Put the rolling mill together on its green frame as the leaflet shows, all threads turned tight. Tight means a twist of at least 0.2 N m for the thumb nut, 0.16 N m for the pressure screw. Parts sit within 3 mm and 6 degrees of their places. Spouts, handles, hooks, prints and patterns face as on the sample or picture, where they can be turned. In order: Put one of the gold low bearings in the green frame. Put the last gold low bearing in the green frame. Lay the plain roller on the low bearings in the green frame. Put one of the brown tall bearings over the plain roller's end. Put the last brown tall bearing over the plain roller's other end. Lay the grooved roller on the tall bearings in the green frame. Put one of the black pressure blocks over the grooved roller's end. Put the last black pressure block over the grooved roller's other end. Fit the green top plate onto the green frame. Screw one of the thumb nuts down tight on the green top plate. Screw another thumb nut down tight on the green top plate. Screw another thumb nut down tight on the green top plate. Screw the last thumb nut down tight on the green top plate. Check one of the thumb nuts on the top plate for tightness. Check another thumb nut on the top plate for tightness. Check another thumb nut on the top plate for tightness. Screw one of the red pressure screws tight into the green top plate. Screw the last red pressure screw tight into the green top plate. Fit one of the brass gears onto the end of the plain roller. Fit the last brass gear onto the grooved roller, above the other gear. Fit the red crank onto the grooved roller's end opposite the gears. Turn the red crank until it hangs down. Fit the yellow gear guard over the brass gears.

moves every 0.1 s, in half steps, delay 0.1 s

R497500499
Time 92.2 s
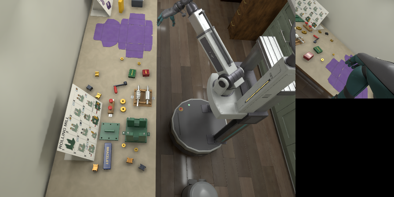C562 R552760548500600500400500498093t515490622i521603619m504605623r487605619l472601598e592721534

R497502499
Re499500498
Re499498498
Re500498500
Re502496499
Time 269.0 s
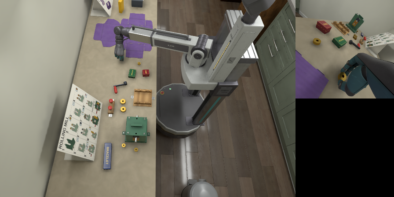C562 R468836528500600500502500400019t515529622i523564623m506562623r492530575l482531568e487782545

R500478500t501508498i500495499m500494498r500499496l501499496
R500476500t501509498r500499496l501499496
R498484501t501510497i499495499m499493497r500499496l501500496
R498494501m499494498r500499496l501500497
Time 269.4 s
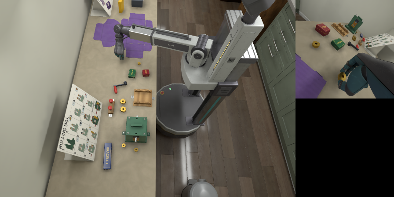C562 R469832528500600500502500400018t515529622i524563623m507561623r492529571l483530563e487779545

Rr500499496l501500497
Rr500499496
R500498500
R500486500r500500497l500501499
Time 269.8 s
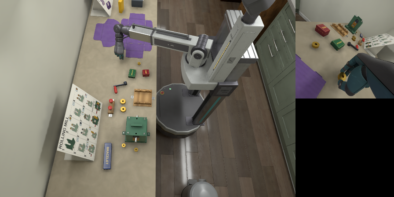C562 R468832528500600500502500400018t515529622i524563623m506561623r492528567l484530559e487778545

R498470501
R498450501
R500438500r499501497l500500499
R500444500
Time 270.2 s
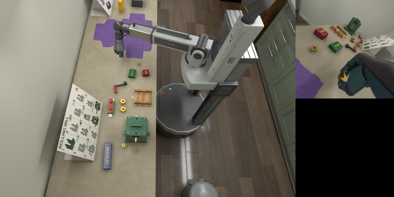C562 R468824528499600500502500400018t515529622i524563623m506561623r492528565l483531558e487773545

R498460501t501511497i499494499m500494498
R498480501t501513496m500493497
Rt501514495i499493498
hold
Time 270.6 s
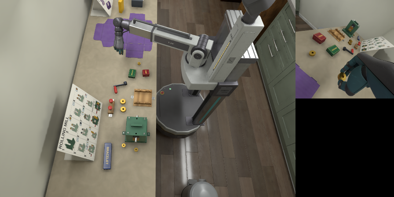C562 R468816528499600500502500400018t515529622i523563623m506561623r492529564l483531556e487765545

hold
Rt501514496
B494505500
B484513500
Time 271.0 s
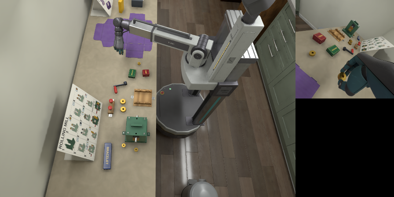C562 R469817528500600500502500400017t515530622i524563623m506561623r492529564l483531556e487765545

B474522500
B466528500
Rt500512497i499494499m500494498 B461532501
Rt500510497i499495499m500495498 B461533501
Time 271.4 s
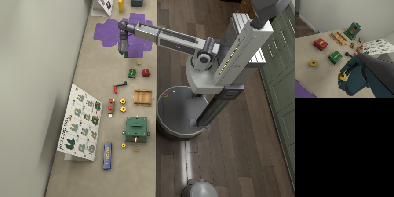C562 R480817518500600500502500400017t515530622i524563623m506561623r492529564l483531556e497765537

B464530500
B471524500
B480517500
B490508500
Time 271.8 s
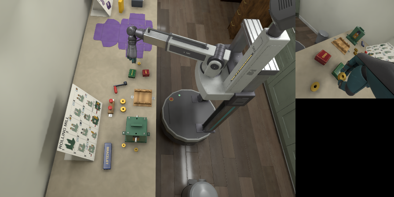C562 R495816506499600500503500400018t515529622i523563623m506561623r492529564l483531556e512765525

hold
hold
hold
hold
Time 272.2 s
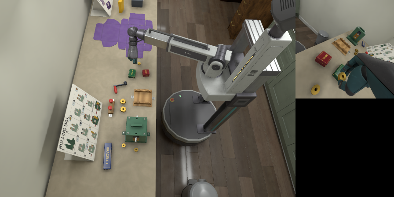C562 R496817506500600500502500400018t515529622i523563623m506561623r492529564l483531556e514766523

hold
hold
hold
R498496486
R497492465
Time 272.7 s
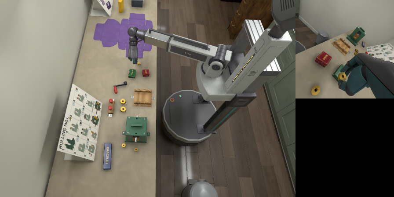C562 R496817505500600500503500400018t515529622i523563623m506561623r492529564l483531556e515765523

R496484438503500503500
R496478417506500504500
R495474403504500507500
R495474396502502508500
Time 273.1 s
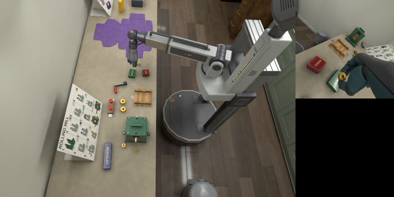C562 R495814494498600503503503400018t515529622i523563623m506561623r492529564l483531556e516762512

R495474396502502508500
R495474396501502508500t501512496i499494499m500493498
R495472396499502509500t502514496i499493499
R495474396499500509500t502514495m499492497
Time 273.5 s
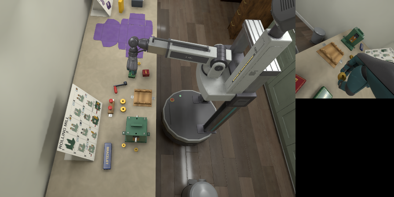C562 R494808472492600505501505400018t515530622i523563623m507561623r492529564l483531556e518757492

R495474396
R493474397497500505500
R493474397495498504500m500493497
R493474397
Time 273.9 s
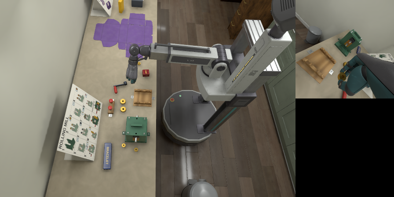C562 R493802449488599506501506400017t515530622i523563623m506561623r492529564l483531556e520752474

R493474397496498501500
R493474397496498501500
R494476399496498499500
R492476399495496497500
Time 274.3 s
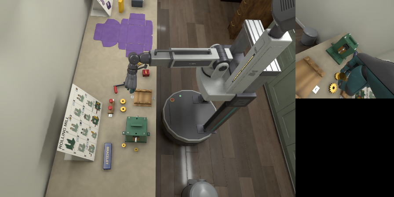C562 R492797427487599504502504400017t515529622i523563623m506561623r492529564l483531556e518748456

R492476398494496496500
R492478398494496496500
R492480398496496493500
R492484398498496492500
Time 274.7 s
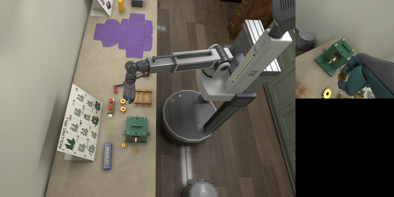C562 R490792405489599501505501400017t515529622i523563623m506561623r492529564l483531556e514744438

R491492402499496490500
R492498412498498488500
R493504435499498490500
R496508461500500494500
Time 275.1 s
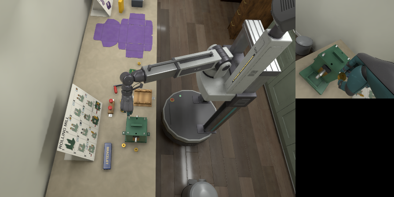C562 R489790383497600500507500400017t515529622i523563623m506561623r492529564l483531556e507743420

R497506484501500496500t500512497i500495499m500494498
R499502496t500510497i500496499m500495498
hold
hold
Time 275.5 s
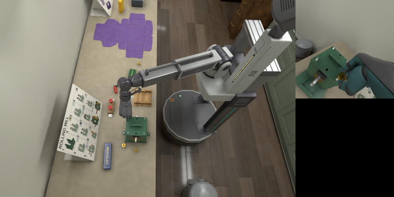C562 R488791378500600501508501400018t515529622i524563623m507561623r492529564l483531556e505744415

hold
hold
hold
R499498504
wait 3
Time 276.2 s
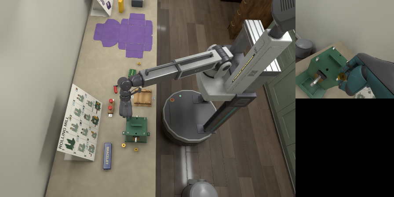C562 R488791378500600501508501400018t515529622i524563623m507561623r492529564l483531556e505744415

R499502503498500501500
R497504503
R497508505497500499500
R497510503497500499500
R499512503497500499500
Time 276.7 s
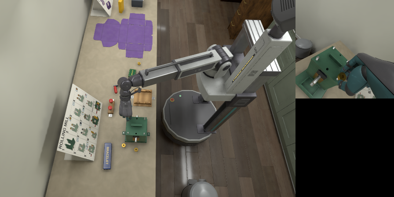C562 R488792378500600499508499400018t515529622i524563623m507561623r492529564l483531556e505745415

R499514503
R499512503
R499506503t502511497
R499502503
